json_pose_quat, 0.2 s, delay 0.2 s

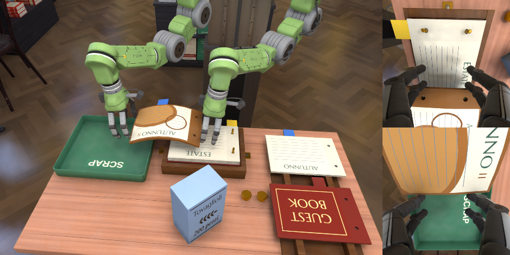R 431 -356 959, 0 11 -99, 100 5 0, 80, tips 18 -48 146, 18 48 147, -18 48 147, -18 -48 147. L 421 -78 958, 0 -12 -99, 100 3 0, 80, tips 18 48 147, 18 -48 147, -18 -48 147, -18 48 146. Base. Camera 1088 -54 1609, -71 -9 -69, -12 99 0
{"right": {"position": [0.431, -0.356, 0.959], "rotation": [0.041, -0.689, -0.722, -0.041], "gripper": 0.080, "thumb": [0.018, -0.048, 0.146], "index": [0.018, 0.048, 0.147], "middle": [-0.018, 0.048, 0.147], "ring": [-0.018, -0.048, 0.147]}, "left": {"position": [0.421, -0.078, 0.958], "rotation": [0.044, 0.694, 0.718, -0.043], "gripper": 0.080, "thumb": [0.018, 0.048, 0.147], "index": [0.018, -0.048, 0.147], "middle": [-0.018, -0.048, 0.147], "ring": [-0.018, 0.048, 0.146]}, "base": [0.000, 0.000, 0.000]}

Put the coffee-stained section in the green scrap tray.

{"right": {"position": [0.431, -0.357, 0.958], "rotation": [0.041, -0.690, -0.722, -0.041], "thumb": [0.019, -0.048, 0.147], "index": [0.018, 0.047, 0.147]}, "left": {"position": [0.421, -0.080, 0.958], "rotation": [0.044, 0.693, 0.718, -0.042]}, "base": [0.001, -0.014, 0.000]}
